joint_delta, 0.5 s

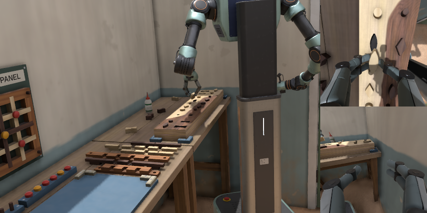R joints -32 24 87 129 -50 -36, 333 -214 75, 65 73 -21, 75 -67 0, 58, tips 0 -38 146, 12 37 147, -12 37 147. L joints -35 23 135 20 -89 79, 259 268 113, 12 -7 -99, -46 -89 0, 17, tips 0 18 145, 12 -15 147, -12 -16 146. Torso joints 863. Base. Camera -1713 639 534, 97 -8 -23, -10 -99 -9

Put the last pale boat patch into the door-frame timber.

R500500499500500500499t500500500i500500500m500500500 L560411461444461452485t500494498i500505499m500504499 B500500500
